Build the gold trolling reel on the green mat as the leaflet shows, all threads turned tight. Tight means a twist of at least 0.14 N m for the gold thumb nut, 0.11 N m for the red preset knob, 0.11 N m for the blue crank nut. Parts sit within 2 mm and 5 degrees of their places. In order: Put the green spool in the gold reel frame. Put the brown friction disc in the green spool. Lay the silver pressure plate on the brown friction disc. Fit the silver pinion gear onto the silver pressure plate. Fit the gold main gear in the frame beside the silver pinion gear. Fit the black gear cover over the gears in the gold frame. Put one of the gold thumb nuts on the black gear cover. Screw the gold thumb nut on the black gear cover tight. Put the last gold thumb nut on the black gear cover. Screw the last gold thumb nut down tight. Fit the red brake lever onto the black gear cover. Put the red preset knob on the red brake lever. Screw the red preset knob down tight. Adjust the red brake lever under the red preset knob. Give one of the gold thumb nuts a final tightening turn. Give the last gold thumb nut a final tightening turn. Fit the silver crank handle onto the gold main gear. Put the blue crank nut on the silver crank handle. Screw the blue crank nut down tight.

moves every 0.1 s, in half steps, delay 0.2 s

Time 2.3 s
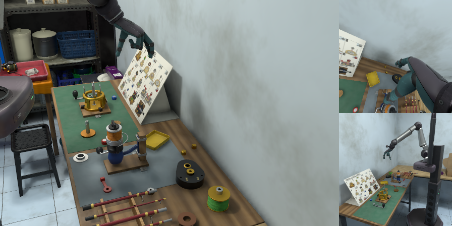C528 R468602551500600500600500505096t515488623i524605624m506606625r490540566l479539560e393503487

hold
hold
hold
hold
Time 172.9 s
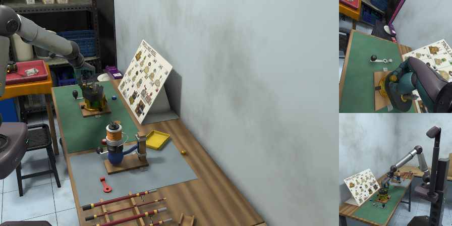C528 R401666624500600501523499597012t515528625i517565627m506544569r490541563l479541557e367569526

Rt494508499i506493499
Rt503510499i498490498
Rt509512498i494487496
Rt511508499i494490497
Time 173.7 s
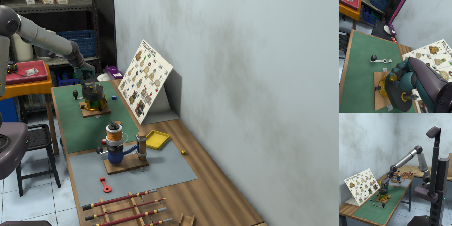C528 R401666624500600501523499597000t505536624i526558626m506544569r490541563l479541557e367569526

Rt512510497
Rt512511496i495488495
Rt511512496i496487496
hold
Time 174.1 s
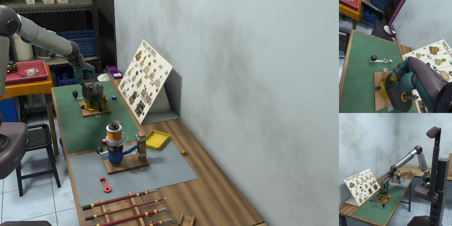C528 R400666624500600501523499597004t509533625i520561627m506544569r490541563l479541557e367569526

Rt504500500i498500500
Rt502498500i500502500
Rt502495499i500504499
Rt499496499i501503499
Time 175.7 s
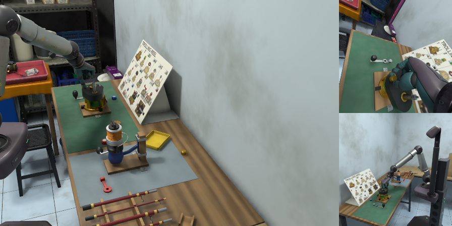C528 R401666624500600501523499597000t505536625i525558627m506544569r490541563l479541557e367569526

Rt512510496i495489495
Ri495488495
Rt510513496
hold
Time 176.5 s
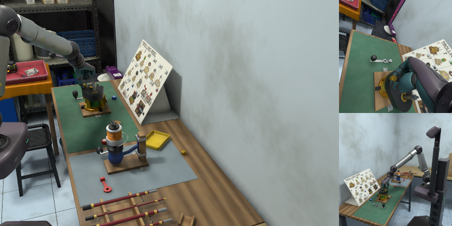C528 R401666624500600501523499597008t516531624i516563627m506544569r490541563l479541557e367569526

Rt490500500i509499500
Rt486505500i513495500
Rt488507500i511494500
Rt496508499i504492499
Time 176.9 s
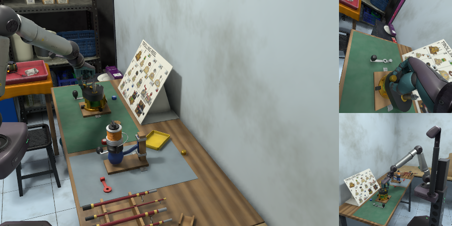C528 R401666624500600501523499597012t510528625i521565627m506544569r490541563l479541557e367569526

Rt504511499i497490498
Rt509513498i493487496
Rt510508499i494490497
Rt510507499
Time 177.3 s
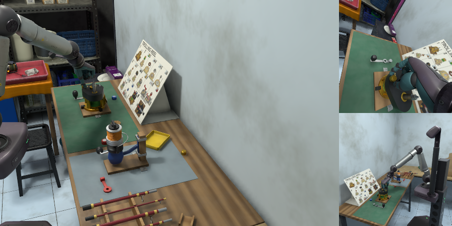C528 R401666624500600501523499597000t503537624i528557626m506544569r490541563l479541557e367569526

Rt511507498
Rt511508498i496490496
R499500497t511509497i494490496
Rt511510497
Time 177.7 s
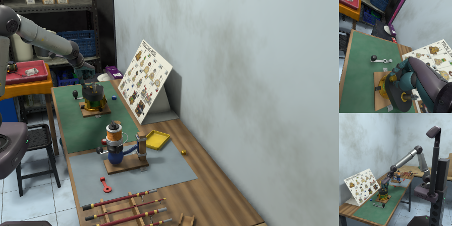C528 R401666624500600501523499597001t506536624i525558627m506544569r490541563l479541557e367569526

Rt512511496i495489495
Ri497487496
hold
Rt504500500i498500500
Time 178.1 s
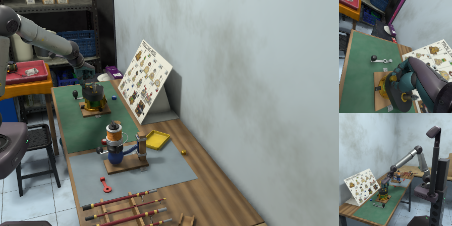C528 R401666624500600501523499597005t511533625i518561627m506544569r490541563l479541557e367569526

Rt503497500i499502500
Rt502495499i499504499
Rt498496499i501503499
Rt492499500i506501500
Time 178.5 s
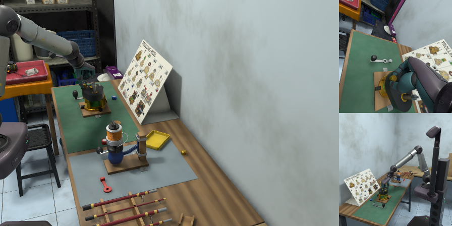C528 R401666624500600501523499597009t516530625i516564627m506544569r490541563l479541557e367569526

Rt487503500i511497500
Rt486507500i512494500
Rt492508500i507493499
Rt501510500i500491499
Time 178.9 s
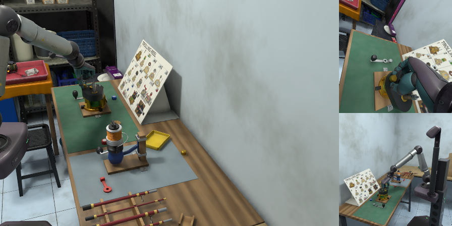C528 R401667624500600501523499597010t506529624i524564627m506544569r490541563l479541557e367569526

Rt509512499i495488497
Rt510512498i494487496
Rt510507499i495490497
Rt510507499i495491497
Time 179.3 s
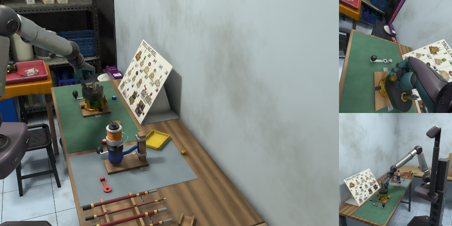C528 R401666624500600501523499597000t504537624i527557626m506544569r490541563l479541557e367569526

Rt511507498
Rt512508497i495490496
Ri495490496
Rt512510496i495489495
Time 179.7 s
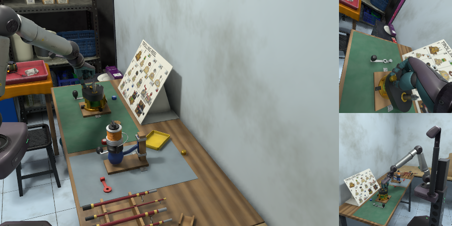C528 R401666624500600501523499597001t506535625i524559627m506544569r490541563l479541557e367569526

Rt511512496i496488496
Rt510513496
hold
Rt503498500i498501500
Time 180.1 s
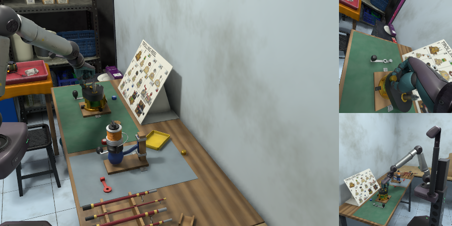C528 R401667624500600501523499597006t513532624i517562627m506544569r490541563l479541557e367570526

Rt502495500i499504500
Rt500495499i499504499
Rt494497499i504502499
Rt488501500i510498500
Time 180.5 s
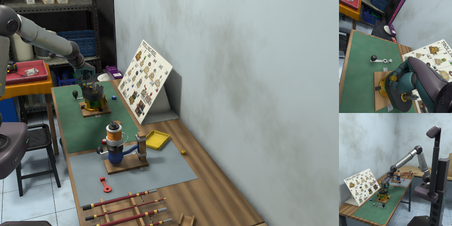C528 R401666624500600501523499597010t517529625i515564627m506544569r490541563l479541557e367569526

Rt486506500i513495500
Rt490508500i510493500
Rt498509500i503492499
Rt506511499i496489498
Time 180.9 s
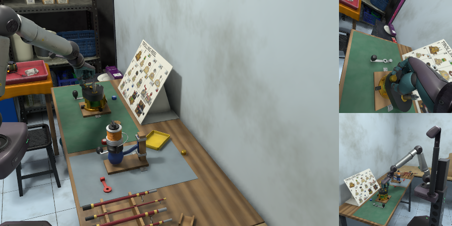C528 R401667624500600501523499597008t504531624i527562626m506544569r490541563l479541557e367569526

Rt510512498i494487496
Rt510507499i494490497
Rt510507499
Rt510507498i495491496
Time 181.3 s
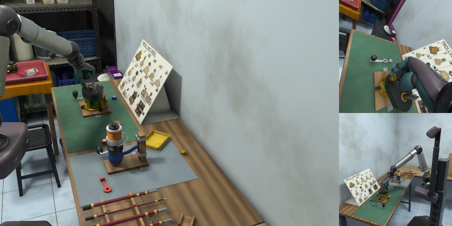C528 R401666624500600501523499597000t504537624i527557626m506544569r490541563l479541557e367569526

Rt511508498i495490496
Rt511509497i494490496
Rt512510497
Rt511511496i495488496
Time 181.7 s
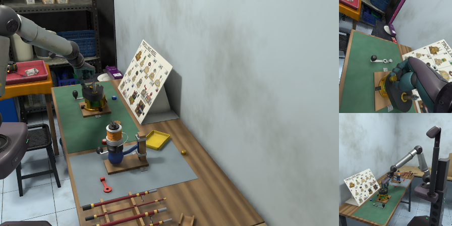C528 R401666624500600501523499597002t507535624i523559627m506544569r490541563l479541557e367570526

Rt510513496
hold
Rt503499500i499500500
Rt502496499i499503499
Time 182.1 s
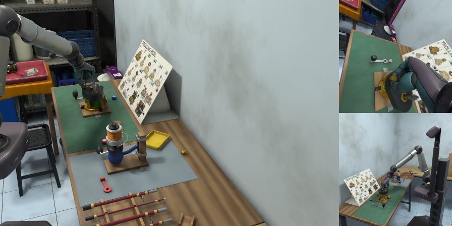C528 R401666624500600501523499597006t514532625i515562627m506544569r490541563l479541557e367570526

Rt501495499i499504499
Rt497497499i502503499
Rt491500500i508500500
Rt487504500i513496500
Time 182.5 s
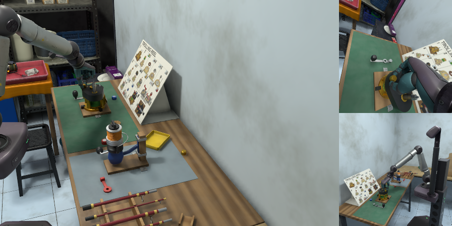C528 R401667624500600501523499597011t516528624i515565626m506544569r490541563l479541557e367569526

Rt487507500i512494500
Rt494508500i506492500
Rt502510500i498490499
Rt509512499i494487497
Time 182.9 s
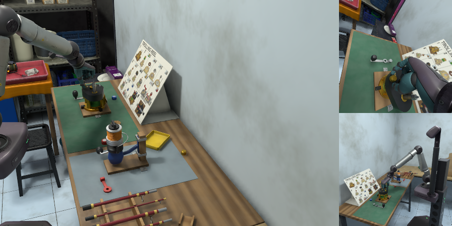C528 R401666624500600501523499597006t502532624i528561626m506544569r490541563l479541557e367569526

Rt511508499i494490497
Rt511507499
Ri495491496
Rt510508498
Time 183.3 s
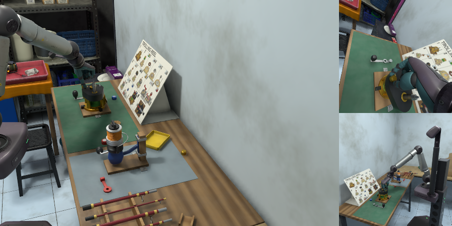C528 R401666624500600501523499597000t504537624i526557627m506544569r490541563l479541557e367569526

Rt511509497i495490496
Rt512510497i495489496
Rt512510496i495488495
Rt511512496i496488496
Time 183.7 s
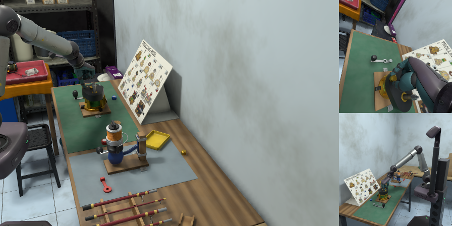C528 R401666624500600501523499597003t507534624i523560627m506544569r490541563l479541557e367570526

Rt510513496
Rt504500500i497500500
Rt503497500i498502500
Rt502495499i499504499
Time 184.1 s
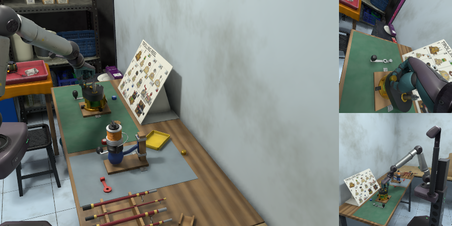C528 R401667624500600501523499597006t515532625i516562627m506544569r490541563l479541557e367570526

Rt499496499
Rt493498500i506501500
Rt488502500i511498500
Rt486506500i513494500
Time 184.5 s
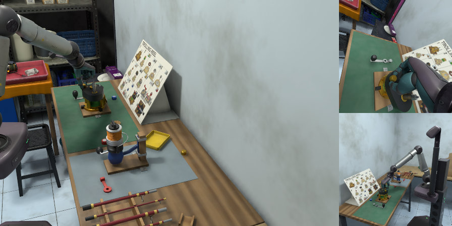C528 R401667624500600501523499597012t516528624i515566626m506544569r490541563l479541557e367569526

Rt491508500i508493500
Rt499510500i501491499
Rt507512499i495488497
Rt510512498i494487496
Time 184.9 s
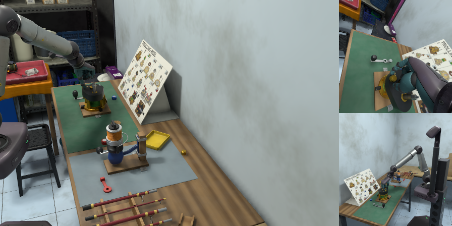C528 R401666624500600501523499597004t501533624i529560626m506544569r490541563l479541557e367569526

Rt511507499i495490497
Ri495491497
Rt511507498
Ri495490496
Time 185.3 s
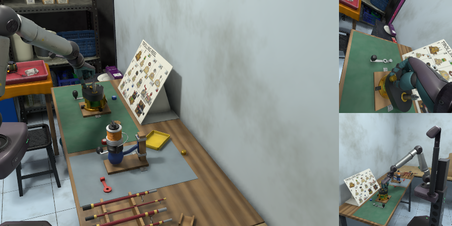C528 R401666624500600501523499597000t505537624i526557627m506544569r490541563l479541557e367569526

Rt511509497i495490496
Rt512510496i495489495
Rt511511496i495488496
Rt510513496
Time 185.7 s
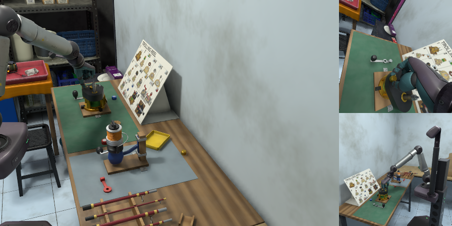C528 R401666624500600501523499597004t508534624i521560627m506544569r490541563l479541557e367570526

hold
Rt503499500i499501500
Rt502496499i499503499
Rt501495499i499504499
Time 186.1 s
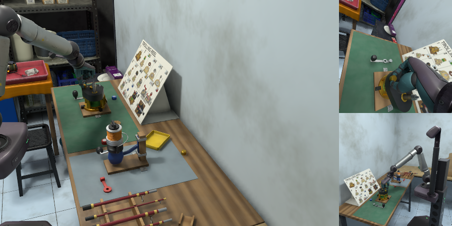C528 R401666624500600501523499597006t515532625i515562627m506544569r490541563l479541557e367569526

Rt496497499i503502499
Rt490500500i509499500
Rt486505500i513496500
Rt488507500i511494500
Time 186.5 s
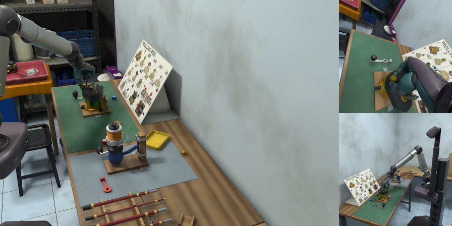C528 R401667624500600501523499597012t514528624i517565626m506544569r490541563l479541557e367569526

Rt495508500i504492499
Rt504511499i497489498
Rt510512499i494487497
Rt511508500i494490498
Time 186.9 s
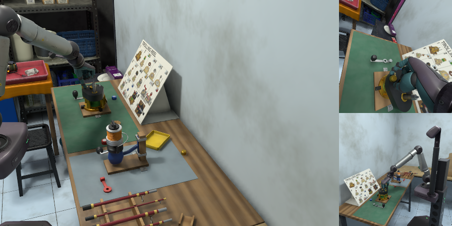C528 R401666624500600501523499597001t501535624i528558626m506544569r490541563l479541557e367569526

R499500497i495491497
Rt510508498
Rt511508498i496490496
Rt512509497i495490496
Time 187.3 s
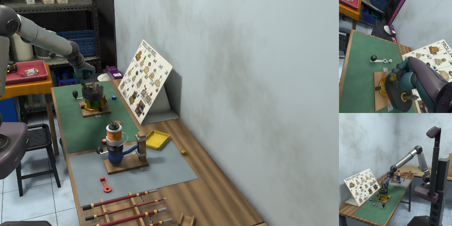C528 R401666624500600501523499597000t505536625i525558627m506544569r490541563l479541557e367569526

Rt512509497i494490496
Rt512511496
Rt511512496i496487496
hold
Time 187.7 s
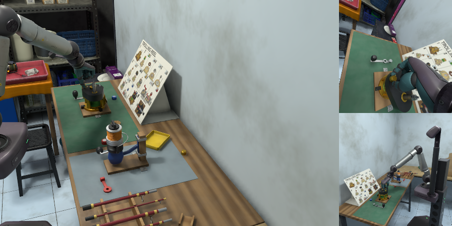C528 R401666624500600501523499597005t509533625i520561627m506544569r490541563l479541557e367570526

Rt505500500i498500500
Rt503497499i500502499
Rt502495499i500504499
Rt498496499i501503499
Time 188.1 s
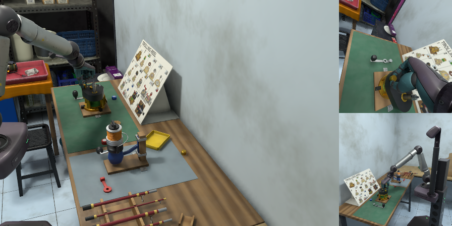C528 R401667624500600501523499597007t515531625i515563627m506544569r490541563l479541557e367570526

Rt492499500i507501500
Rt487503500i512497500
Rt486507500i512494500
Rt492508500i507492499
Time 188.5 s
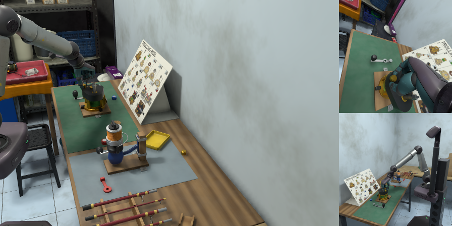C528 R401667624500600501523499597012t512528624i519566626m506544569r490541563l479541557e367570526

Rt501510500i500491499
Rt508512499i495488497
Rt510512498i493487496
Rt511507499i495491497
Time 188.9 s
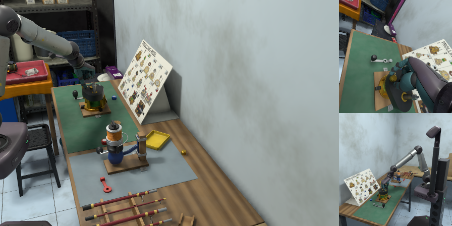C528 R401667624500600501523499597000t503537624i528557626m506544569r490541563l479541557e367570526

Ri495491497
Rt511507498
Rt511508497i495490496
Rt512509497i495490496
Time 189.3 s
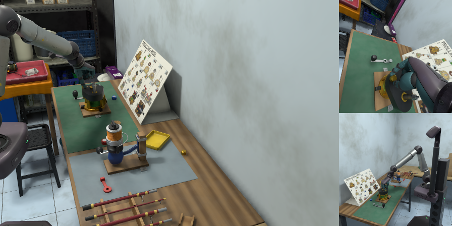C528 R401667624500600501523499597000t505536624i525558626m506544569r490541563l479541557e367570526

Rt512510496i495489495
Rt511512496i495488496
Rt510513496
hold
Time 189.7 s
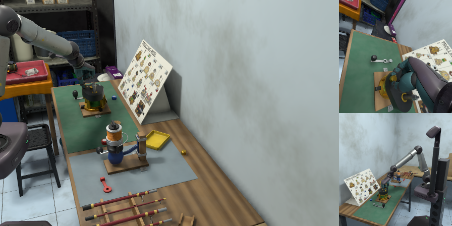C528 R401667624500600501523499597005t511533624i520561627m506544569r490541563l479541557e367570526

Rt503498500i499501500
Rt501495500i499504500
Rt499495500
Rt494497499i504502499
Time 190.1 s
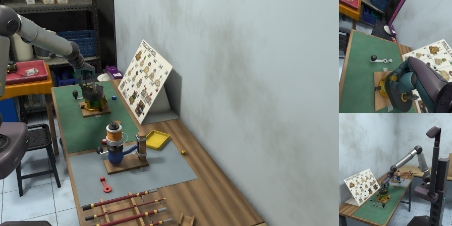C528 R401667624500600501523499597008t516531624i515563627m506544569r490541563l479541557e367570526

Rt488502500i510498500
Rt486506500i513495500
Rt490508500i510493500
Rt498509500i503492499
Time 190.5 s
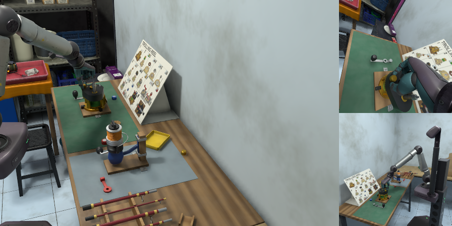C528 R401667624500600501523499597011t508528624i522565627m506544569r490541563l479541557e367570526

Rt506511499i497489497
Rt510512498i494487496
Rt511507499i495490497
Ri495491497
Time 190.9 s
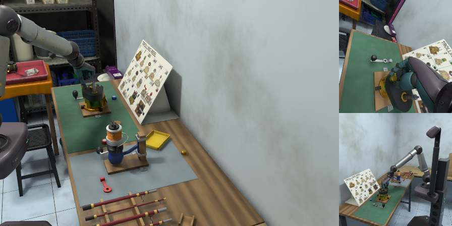C528 R401667624500600501523499597000t504537624i527557626m506544569r490541563l479541557e367570526

Rt510507498i494491496
Rt510508498i494490496
Rt511509497
Rt512510497i496489496
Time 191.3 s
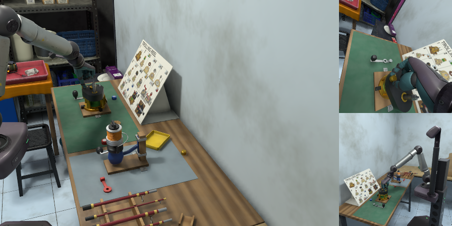C528 R400667624500600501523499597002t506535624i523559627m506544569r490541563l479541557e367570526

Rt512512496i496488496
Ri496488496
hold
Rt504499499i498500499
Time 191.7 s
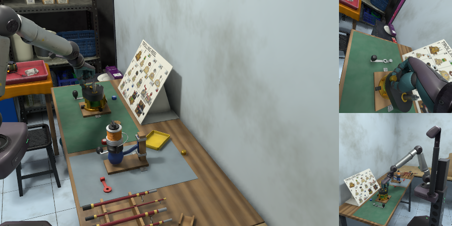C528 R401667624500600501523499597006t513532625i518562627m506544569r490541563l479541557e367570526

Rt503496499i499503499
Rt501495499i499504499
Rt497497500i502502500
Rt491500500i508500500
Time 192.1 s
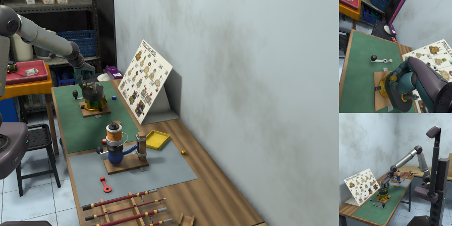C528 R401667624500600501523499597010t517529624i515565626m506544569r490541563l479541557e367570526

Rt486504500i512496500
Rt487507500i512494500
Rt494508500i506493500
Rt503510499i499490498
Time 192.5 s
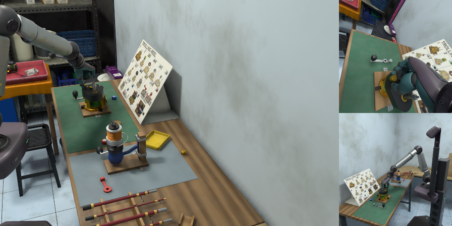C528 R401667624500600501523499597008t503531624i527562626m506544569r490541563l479541557e367570526

Rt509512499i494487497
Rt511508499i494490497
hold
Rt510507499i495491497
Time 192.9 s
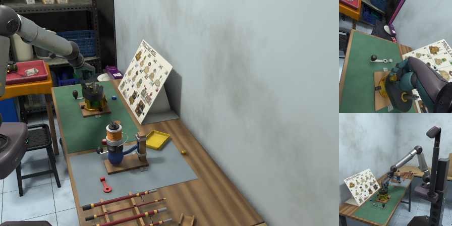C528 R401667624500600501523499597000t504537624i527557626m506544569r490541563l479541557e367570526

Rt511508498i495491496
Rt511509497i494490496
Rt512510496
Ri495488495
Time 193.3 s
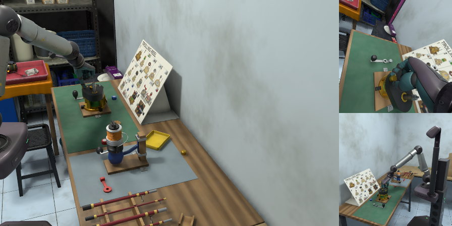C528 R401667624500600501523499597002t507535624i523559627m506544569r490541563l479541557e367570526

Rt511512496i496488496
hold
Rt505500500i498500500
Rt503498500i499502500
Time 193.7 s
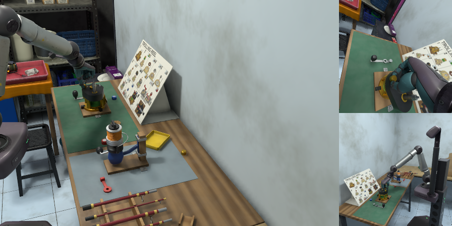C528 R401667624500600501523499597006t514532624i516562627m506544569r490541563l479541557e367570526

Rt502495500i500504500
Rt499496499
Rt493498499i506501499
Rt488502500i511497500
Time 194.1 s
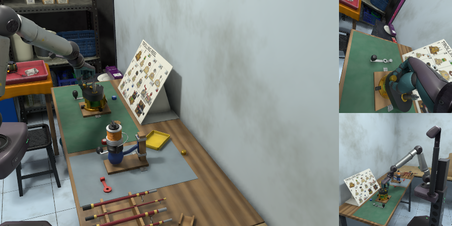C528 R401667624500600501523499597012t517528624i515565627m506544569r490541563l479541557e367570526

Rt486506500i513494499
Rt491508500i508493499
Rt499509500i501491499
Rt507512499i495489498
